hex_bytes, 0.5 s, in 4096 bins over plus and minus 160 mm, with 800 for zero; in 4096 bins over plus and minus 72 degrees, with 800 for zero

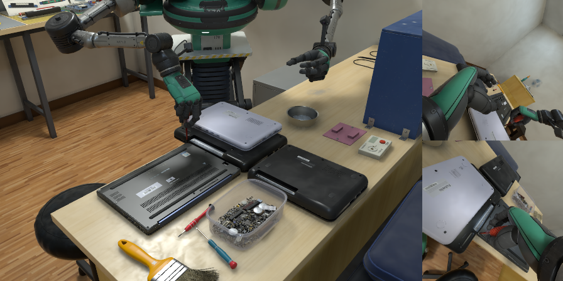R -81 494 936, -15 99 4, 78 15 -61, 9, tips 17 33 124, 24 58 125, 6 56 125, -10 43 56, -22 42 51. L 239 377 1041, -89 2 -46, -46 3 89, 42, tips 15 -18 124, 23 -75 126, 6 -75 125, -10 -40 66, -21 -39 60. Base. Camera 584, -1 51 86, 100 2 0

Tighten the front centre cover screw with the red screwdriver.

7F97F07A6800800800FE77F57D880F7FE81480680580E8048008008008008008008008008008008008008FE800800800800800800800800800800800800800800800800800800
